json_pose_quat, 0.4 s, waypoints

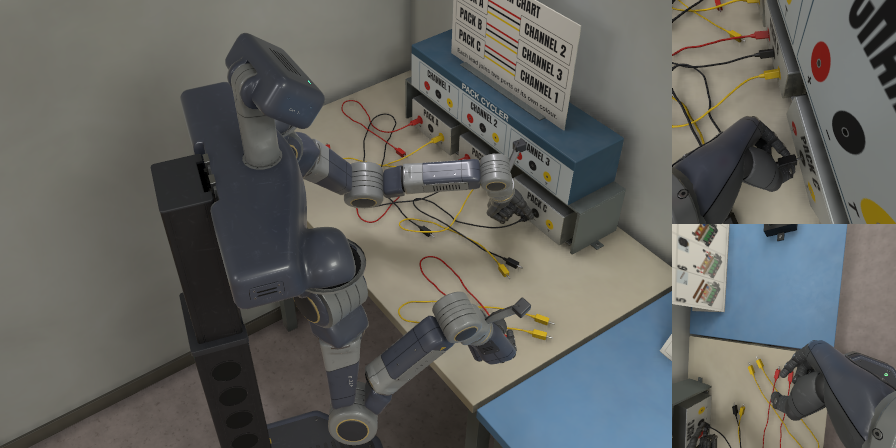R 423 -210 1028, 52 73 -43, 18 -59 -78, 13, tips 16 27 124, 15 67 125, 7 43 74, -10 40 66, -22 39 59. L 671 182 897, 64 -28 -71, 25 -80 54, 2, tips 15 -34 124, 16 -58 126, 7 -45 63, -10 -43 56, -22 -42 51. Base. Camera -100 -1095 2266, 16 71 -69, 96 -28 -6
{"right": {"position": [0.423, -0.210, 1.028], "rotation": [0.450, -0.845, 0.044, -0.287], "gripper": 0.013, "thumb": [0.016, 0.027, 0.124], "index": [0.015, 0.067, 0.125], "middle": [0.007, 0.043, 0.074], "ring": [-0.010, 0.040, 0.066], "little": [-0.022, 0.039, 0.059]}, "left": {"position": [0.671, 0.182, 0.897], "rotation": [0.227, 0.900, 0.217, 0.303], "gripper": 0.002, "thumb": [0.015, -0.034, 0.124], "index": [0.016, -0.058, 0.126], "middle": [0.007, -0.045, 0.063], "ring": [-0.010, -0.043, 0.056], "little": [-0.022, -0.042, 0.051]}, "base": [0.000, 0.000, 0.000]}

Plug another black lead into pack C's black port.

{"right": {"rotation": [0.444, -0.846, 0.046, -0.291], "gripper": 0.014, "thumb": [0.016, 0.028, 0.124], "index": [0.015, 0.068, 0.125], "middle": [0.007, 0.044, 0.074]}, "left": {"position": [0.674, 0.182, 0.898], "rotation": [0.221, 0.894, 0.242, 0.306], "gripper": 0.000, "thumb": [0.019, -0.057, 0.115], "index": [0.021, -0.034, 0.115]}}
